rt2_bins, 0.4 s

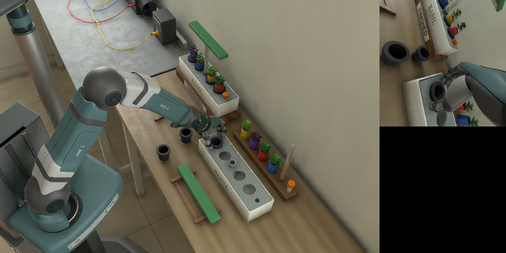R 261 548 88, 30 0 -95, -4 100 -2, 60, tips 15 9 125, 21 84 126, 4 84 125. Base. Camera 661 -203 1154, -37 54 -76, 82 57 0

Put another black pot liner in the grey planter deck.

0 120 133 155 129 127 132 92 128 128 128 128 128 128 128 130 128 128 128 128
